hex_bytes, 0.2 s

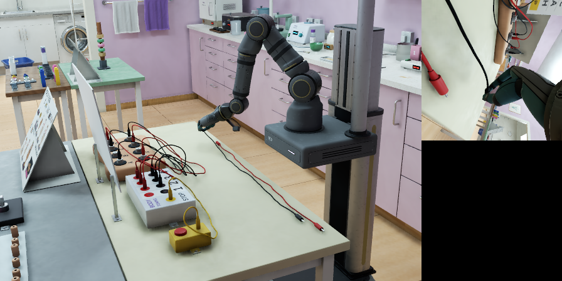R -58 637 1912, -27 65 71, -95 -4 -32, 1, tips 12 30 105, 13 50 106, 5 37 54. Base. Camera 1456, -1 34 94, 100 4 0

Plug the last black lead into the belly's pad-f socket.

761A0E5EA852A51A55FFF80080080080080080080080D80D800800800
